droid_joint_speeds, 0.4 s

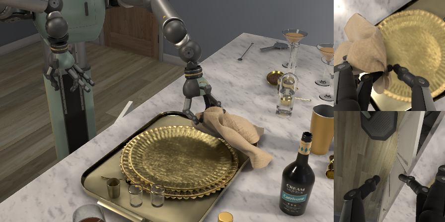R joints 123 32 -112 127 -71 20 127, 419 -133 172, 0 -1 -100, 58 82 -1, 42, tips 0 -31 145, 23 103 129, 0 29 147, -23 99 132. L joints 102 7 -132 33 -59 28 -150, 811 229 144, 32 4 -95, -11 -99 -7, 0, tips 0 17 144, 23 -78 145, 0 0 143, -23 -78 145. Torso joints 806. Camera 1801 -417 861, -77 40 -50, 46 89 0

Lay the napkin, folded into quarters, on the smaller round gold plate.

[0.00, 0.00, 0.00, 0.00, 0.00, 0.00, 0.00, 0.67, 0.000, 0.000, 0.000, 0.000, 0.000, 0.000, 0.000, 0.000, 0.000, 0.000, 0.000, 0.000, -0.14, -0.29, 0.07, 0.01, 0.03, -0.18, 0.30, 1.00, 0.000, 0.000, 0.000, 0.000, 0.000, 0.000, 0.000, 0.000, 0.000, 0.000, 0.000, 0.000, 0.000]
